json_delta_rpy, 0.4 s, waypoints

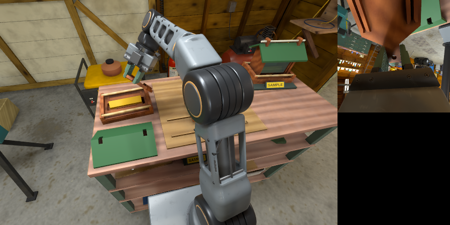R 505 182 1096, -20 55 -81, -60 -72 -35, 30. Base. Head -12 48. Camera 17 150 1427, 65 -14 -74, -21 -98 0

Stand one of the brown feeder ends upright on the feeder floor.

{"arm": {"position": {"x": 43.7, "y": 71.9, "z": 42.0}, "rotation": {"roll": 10.1, "pitch": 17.1, "yaw": -14.6}, "grip": 0.01}}
